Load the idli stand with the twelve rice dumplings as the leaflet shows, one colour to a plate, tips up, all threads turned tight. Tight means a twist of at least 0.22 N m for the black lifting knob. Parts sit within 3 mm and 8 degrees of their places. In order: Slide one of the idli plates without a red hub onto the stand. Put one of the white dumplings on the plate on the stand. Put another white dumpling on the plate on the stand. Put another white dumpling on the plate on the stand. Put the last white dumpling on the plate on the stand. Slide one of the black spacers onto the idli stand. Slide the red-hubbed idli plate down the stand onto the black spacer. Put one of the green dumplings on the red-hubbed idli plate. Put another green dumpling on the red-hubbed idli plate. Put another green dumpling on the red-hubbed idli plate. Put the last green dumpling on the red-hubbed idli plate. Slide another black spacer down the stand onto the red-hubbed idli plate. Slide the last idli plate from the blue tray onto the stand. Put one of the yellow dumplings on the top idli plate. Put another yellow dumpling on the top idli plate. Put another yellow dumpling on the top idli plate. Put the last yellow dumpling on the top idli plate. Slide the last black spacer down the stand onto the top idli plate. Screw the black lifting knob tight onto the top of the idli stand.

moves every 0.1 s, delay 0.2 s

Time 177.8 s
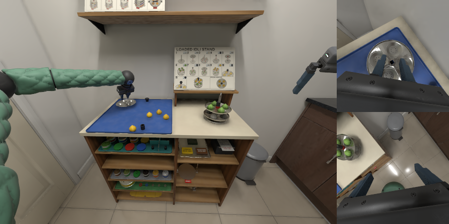C530 R617532332516594530588500452110e687517224 L413585457462582543575500567035e350525339

L500508500500499500500
L500518502
L500519501500499500500
L500514500
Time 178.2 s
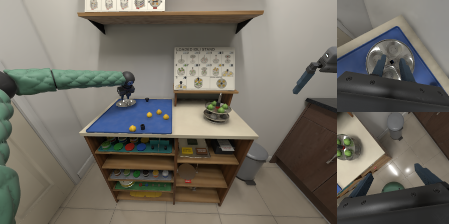C530 R617532332516594530588500452110e687517225 L414589457462582542574500567035e350526341

L500507499
hold
hold
L500498499500500500464
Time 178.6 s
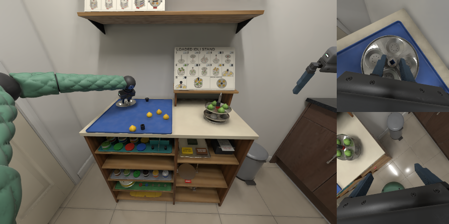C530 R617532331516594530588500452110e687517224 L414593457461582542574500568035e351528341

hold
L500499499
hold
hold
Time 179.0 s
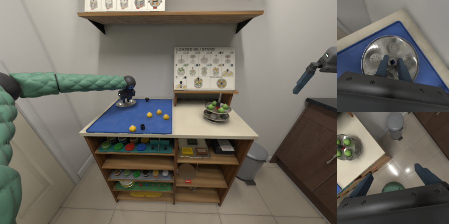C530 R617532332516594530588500452110e687517224 L414593457461582542573500568024e351528341

hold
L500484498
L503470497500501500500e505489501
L515463489500504500500e505486500
L529466480500508501500e505487500
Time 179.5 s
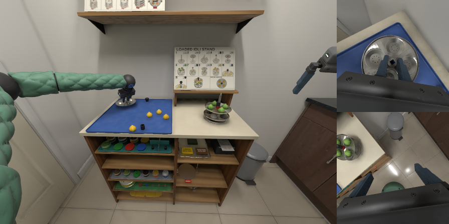C530 R617532331516594530588500452110e687517224 L414587457462582543574500567024e351525340

L539473474500511501500e505490501
L543482471500513500500e506491502
L544487470500513500500e506493503
L544487470500512500500e508493505
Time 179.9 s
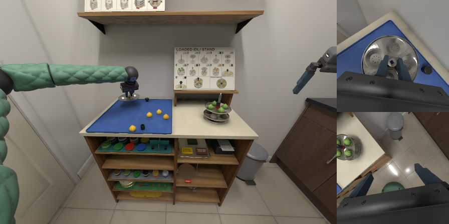C530 R617532332516594530588500452110e687517225 L429577447468582548584500555024e351520339

L546486469500513499500e511491506
L546486469499513499500e511490506
L545487470499513500500e514490508
L547487472500513500500e516489510
